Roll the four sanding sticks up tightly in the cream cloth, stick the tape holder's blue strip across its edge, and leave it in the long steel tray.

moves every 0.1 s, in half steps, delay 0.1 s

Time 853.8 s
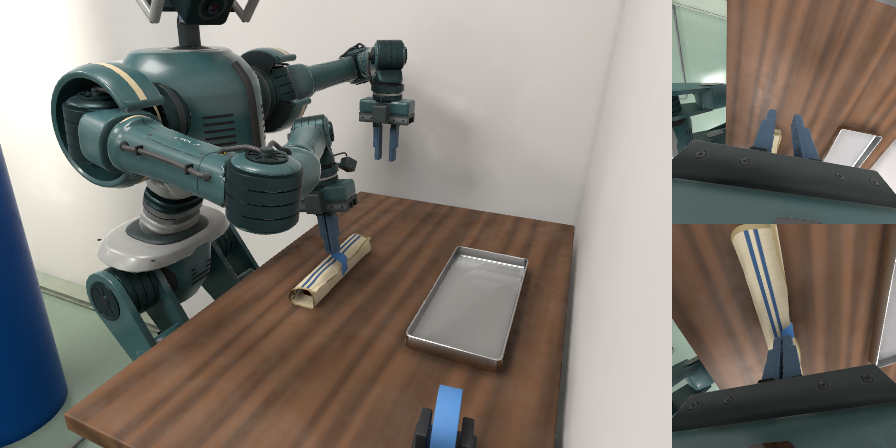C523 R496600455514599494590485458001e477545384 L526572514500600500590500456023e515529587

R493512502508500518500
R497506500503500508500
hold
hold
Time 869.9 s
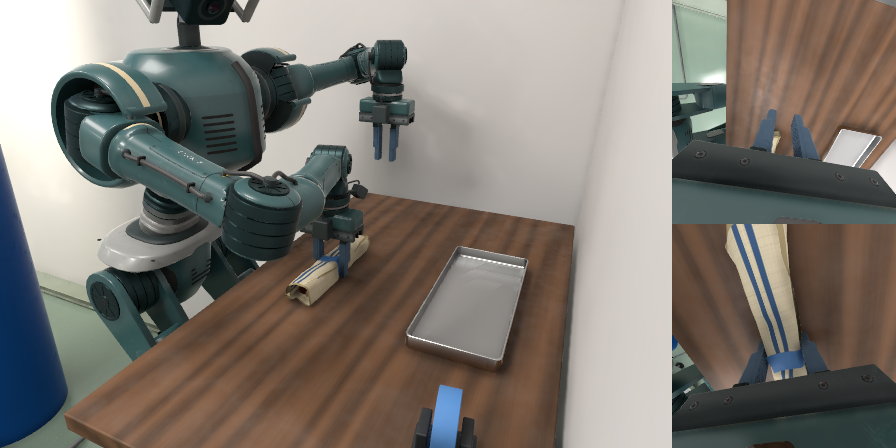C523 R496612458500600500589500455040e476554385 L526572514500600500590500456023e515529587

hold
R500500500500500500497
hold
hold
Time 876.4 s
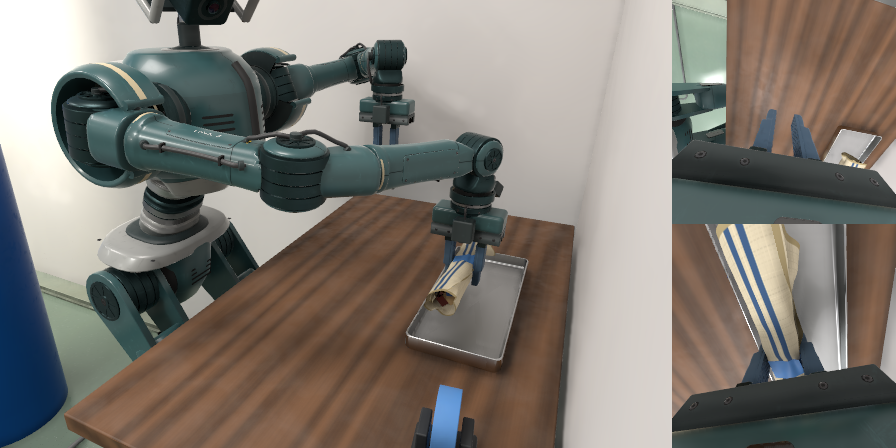C523 R553603433499600500589501454035e485544400 L526572514500600500590500456023e515529587

R504538498
R501526498
R500512500
hold
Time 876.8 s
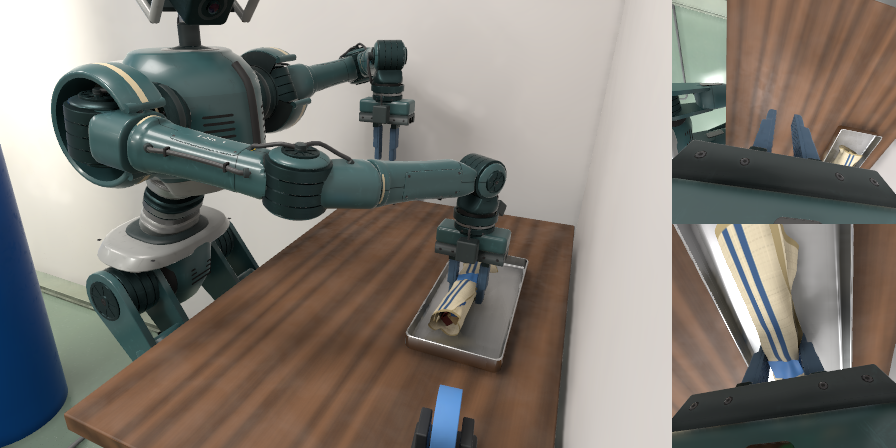C523 R554611432500600500589500454035e485548402 L526572514500600500590500456023e515529587

hold
hold
R500500500500502500525
hold
R500502500500500500500
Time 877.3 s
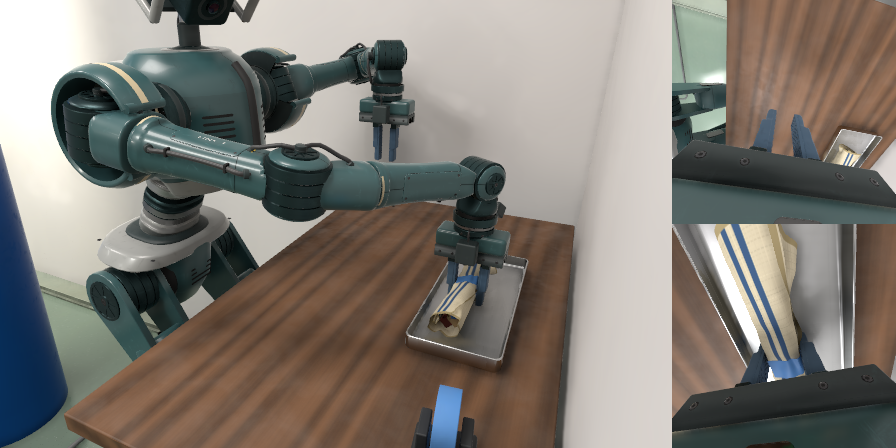C523 R554612432500600500589500454041e485548402 L526572514500600500590500456023e515529587

hold
R499500502
hold
hold
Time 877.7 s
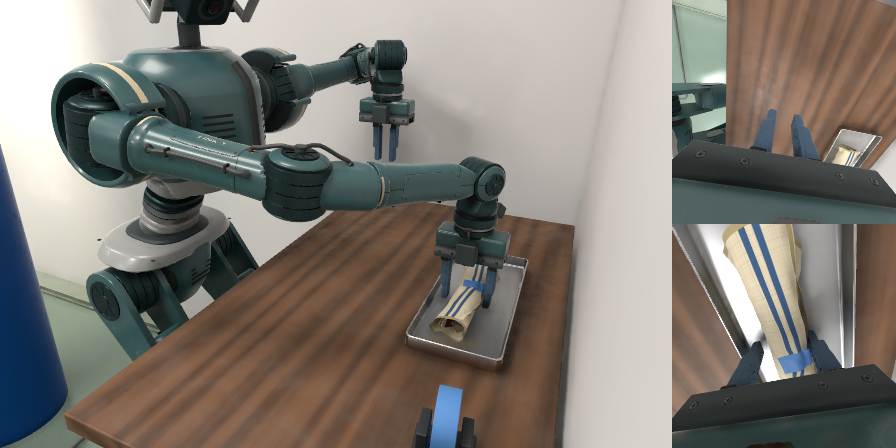C523 R554612432500600500589500454060e485549402 L526572514500600500590500456023e515529587

hold
R501496498
R500474500
R500452500
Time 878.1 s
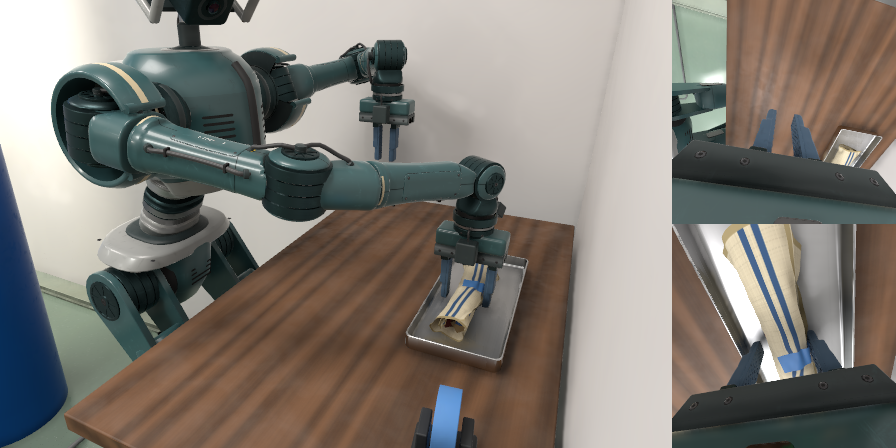C523 R554611432500600500589500454060e485548402 L526572514500600500590500456023e515529587

R500440500
R500440500
R500454500
R499470502
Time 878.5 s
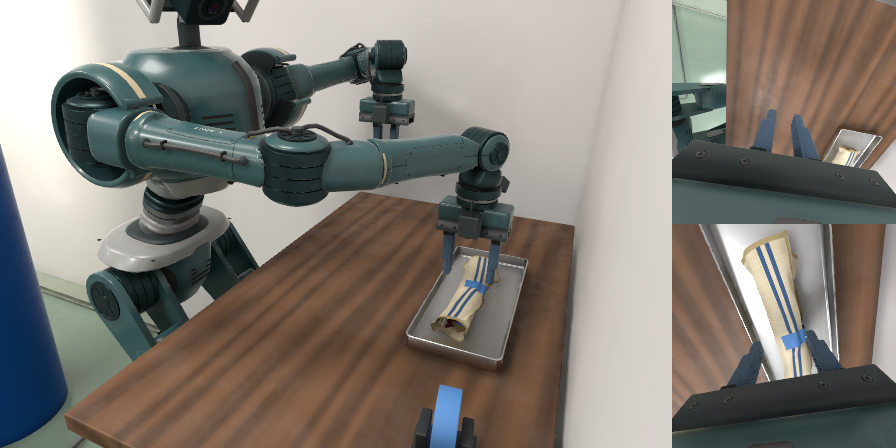C523 R554599432500600500589500454060e486543400 L526572514500600500590500456023e515529587

R499482502
R500490500
hold
hold
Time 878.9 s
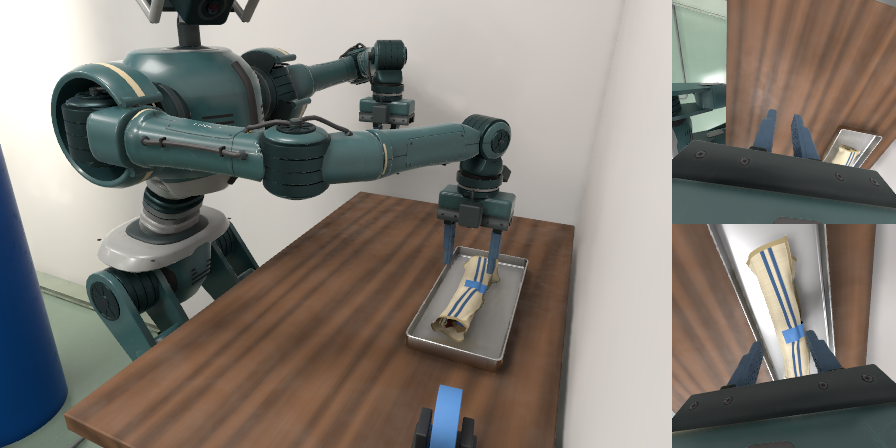C523 R554595432500600500589500454060e486540400 L526572514500600500590500456023e515529587

hold
R463484494504500498500
R424468487507500495500
R405458478507500495500
R405458481508500497500
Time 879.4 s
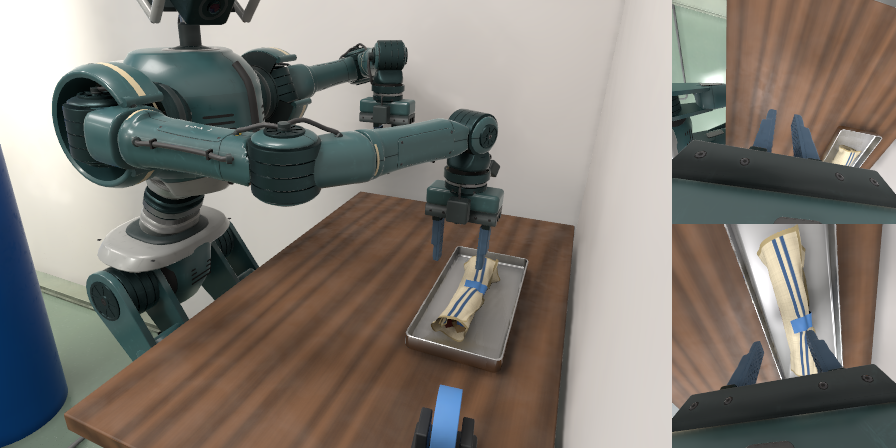C523 R546592431502600502589499454060e481540390 L526572514500600500590500456023e515529587

R407458482508500499500
R408458481508500499500
R406460480507500498500
R409462482507500498500
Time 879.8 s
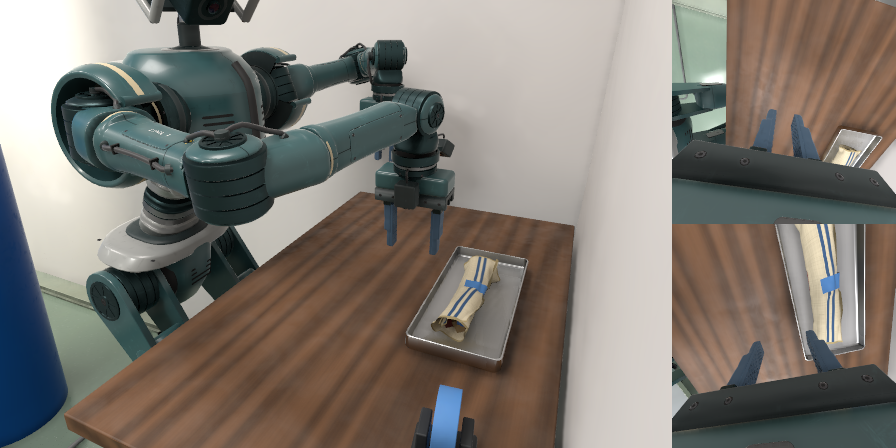C523 R526583427505600508589499454060e468538372 L526572514500600500590500456023e515529587

R431472488506500500500
R457480492506500500500
R477488496
R484494497
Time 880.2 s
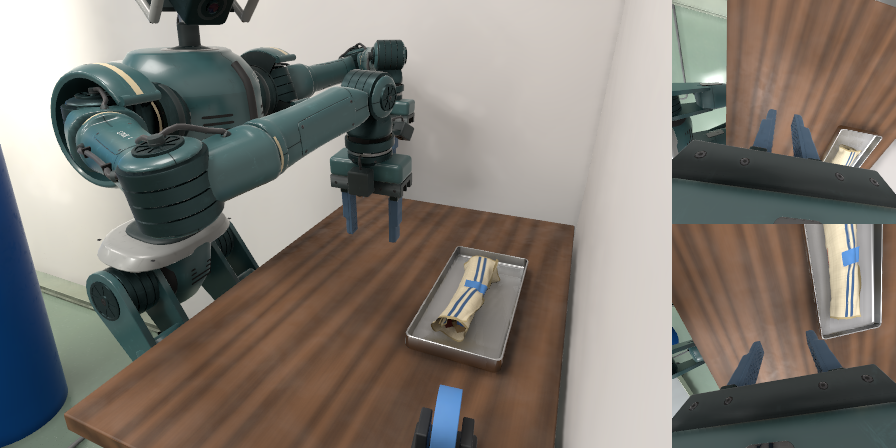C523 R512577424507599512589499454060e458537363 L526572514500600500590500456023e515529587

hold
hold
R500500500
hold
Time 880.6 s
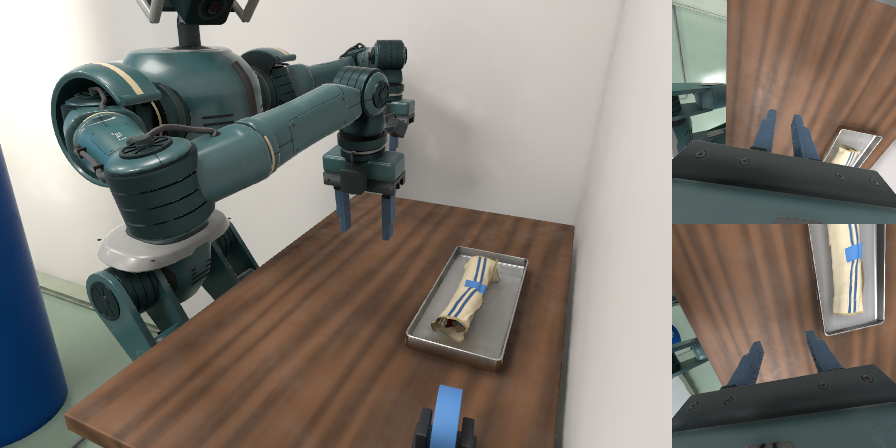C523 R510576423507599512589500454060e456536362 L526572514500600500590500456023e515529587

hold
hold
hold
hold
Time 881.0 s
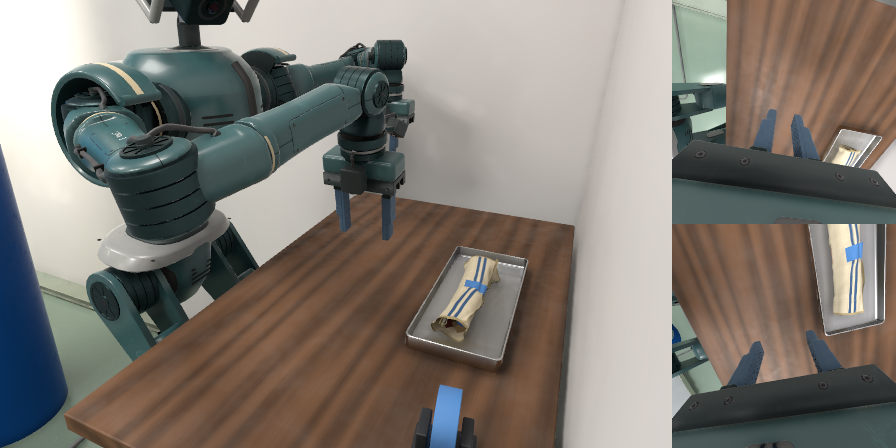C523 R510576423506599512589500454060e456536362 L526572514500600500590500456023e515529587

hold
hold
hold
hold
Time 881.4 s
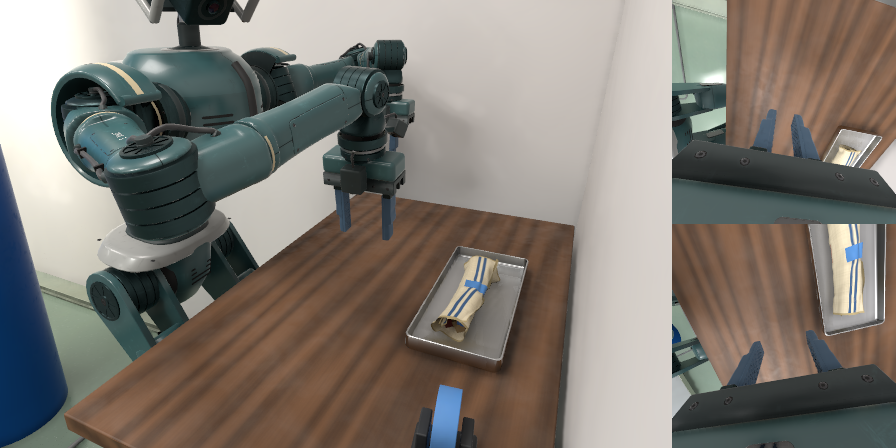C523 R510576423506599512589500454060e456536362 L526572514500600500590500456023e515529587

done
